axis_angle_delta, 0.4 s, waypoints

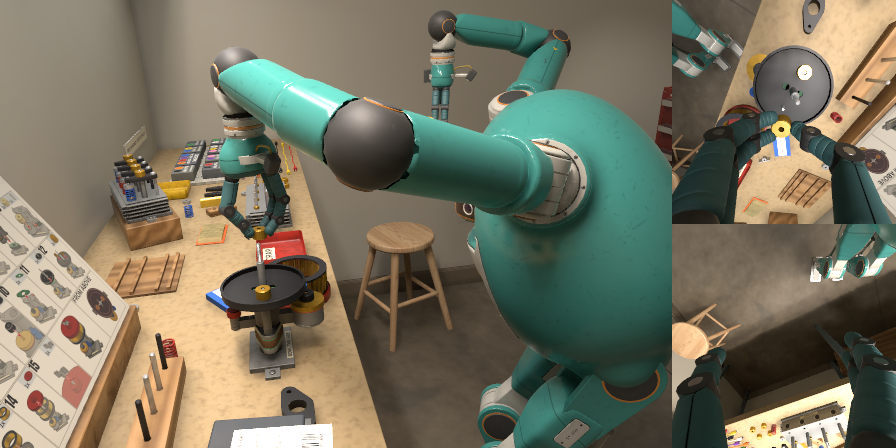R 248 -401 1081, 0 0 -100, 0 100 0, 126, tips 0 -75 146, 12 74 147, -12 74 147. L 472 297 1063, 0 0 -100, 65 76 0, 13, tips 0 15 145, 12 -15 146, -12 -15 147. Base. Camera 125 1020 1374, 27 -89 -37, -96 -26 -6

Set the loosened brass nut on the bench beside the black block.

right position: 0.0 0.0 0.0; rotation: 0.93 -0.36 0.07 0.2
left position: -4.5 2.7 1.2; rotation: 0.08 0.99 -0.08 0.1; gripper: 0.0; thumb: 0.0 -1.4 -0.6; index: 0.0 1.0 -0.4; middle: 0.0 1.3 -0.5
base: 0.0 0.0 0.0
